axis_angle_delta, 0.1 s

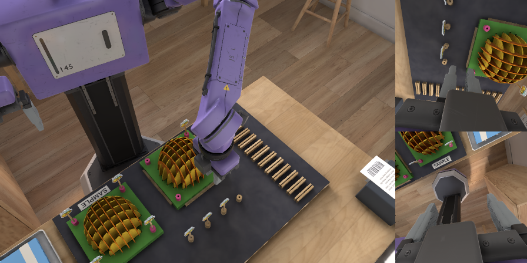R 340 -199 302, 0 0 -100, 0 -100 0, 94. L 547 162 163, -2 4 -100, -97 -23 1, 20. Base. Camera 847 -24 847, -51 24 -82, 44 90 -1

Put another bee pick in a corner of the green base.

right position: 0.0 0.0 0.0; rotation: 0.50 0.87 -0.03 0.1
left position: 4.3 0.2 -2.0; rotation: -0.07 -1.00 0.06 0.6
base: 0.0 0.0 0.0
